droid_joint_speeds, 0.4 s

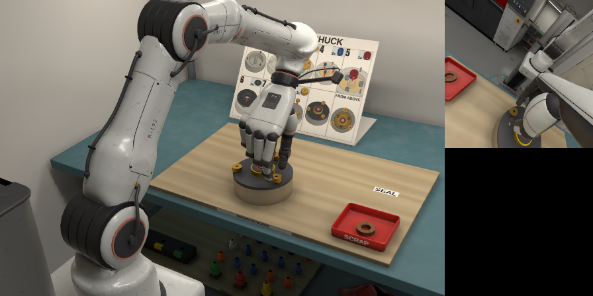R joints 7 30 85 -47 126 131, 524 -86 103, 1 1 -100, -100 3 -1, 22, tips 21 36 176, 22 97 178, 9 62 105, -14 57 94, -30 56 84. Torso joints 481. Base. Camera -450 -595 776, 72 49 -49, 53 -85 -6

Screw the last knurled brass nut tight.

[-0.37, -0.39, 0.59, -0.44, -0.82, -0.86, 0.84, 0.000, 0.000, 0.000, 0.000, 0.000, 0.000, 0.000, 0.000, 0.000, 0.000, 0.000, 0.000, 0.000, 0.000, 0.000, 0.000, 0.000, 0.000, 0.000]
